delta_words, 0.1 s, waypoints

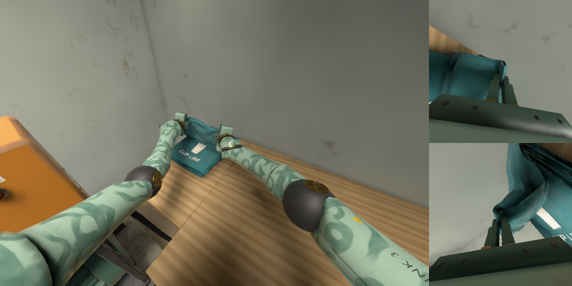R 22 392 595, -19 26 95, -22 93 -29, 7. L -154 395 725, 17 26 95, 17 -96 23, 8. Base. Head 14 38. Camera 588, 0 62 79, 100 0 0

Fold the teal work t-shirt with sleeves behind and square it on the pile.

R up 20 close 1 L up 20 close 1 B500500501 E498501
